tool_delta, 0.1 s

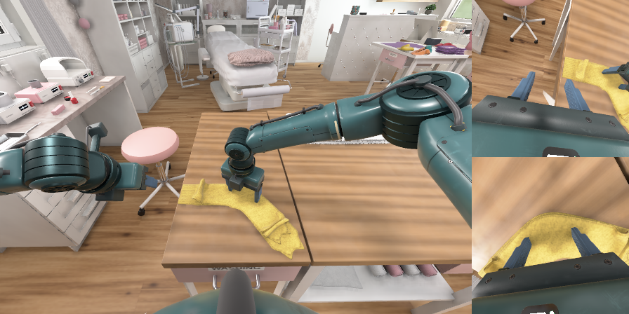R 25 462 377, 7 99 13, 87 0 -49, 80. L -234 341 305, 2 82 57, 100 -2 0, 60. Base. Head 0 40. Camera 1281, 0 64 77, 100 0 0

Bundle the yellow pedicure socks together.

R501500504
